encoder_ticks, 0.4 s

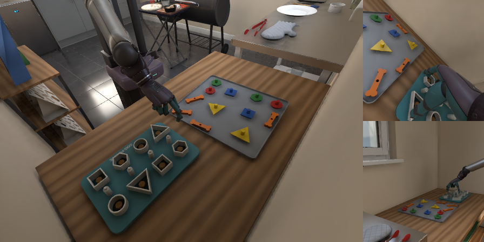R joints 48 25 35 94 13 35 -47, 577 -116 117, 0 0 -100, 95 31 0, 96, tips 15 -12 123, 23 103 125, 6 103 125, -10 40 66, -21 39 59. Torso joints 536. Base. Camera 1000 -356 564, -56 41 -72, 64 77 -7
2598,2332,2444,3119,2199,2450,1517,96,15,-12,123,23,103,125,6,103,125,-10,40,66,-21,39,59,536,0,0,2048

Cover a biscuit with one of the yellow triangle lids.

2567,2323,2432,3130,2189,2433,1556,76,15,4,124,24,92,125,6,93,125,-10,40,66,-21,39,59,536,0,0,2048
